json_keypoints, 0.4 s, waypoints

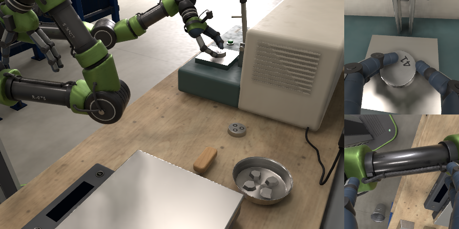R 250 -284 1181, -3 1 -100, 91 -41 -3, 126, tips 0 -75 146, 12 74 147, -12 74 147. L 850 -65 1052, 61 -43 -67, -66 -74 -13, 38, tips 0 29 145, 12 -13 143, -12 -38 147. Camera 444 -1104 1541, 17 80 -58, 97 -23 -2
{"right": {"points": [253.1, -285.6, 1301.4, 183.3, -254.7, 1183.5, 316.7, -313.9, 1179.4], "thumb": [0.0, -74.8, 145.6], "index": [11.5, 73.6, 146.7], "middle": [-11.5, 73.6, 146.7]}, "left": {"points": [776.8, -13.6, 1132.1, 830.5, -86.2, 1047.9, 868.7, -43.6, 1055.3], "thumb": [0.0, 29.0, 145.3], "index": [11.5, -13.1, 142.8], "middle": [-11.5, -38.4, 147.1]}}

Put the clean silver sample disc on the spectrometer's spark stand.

{"right": {"points": [253.1, -285.6, 1301.4, 182.9, -255.6, 1183.4, 317.1, -313.1, 1179.4]}, "left": {"points": [776.5, -13.6, 1132.3, 824.3, -92.9, 1047.1, 874.3, -37.1, 1056.7], "thumb": [0.0, 38.6, 145.3], "index": [11.5, -28.5, 144.8], "middle": [-11.5, -47.6, 147.1]}}
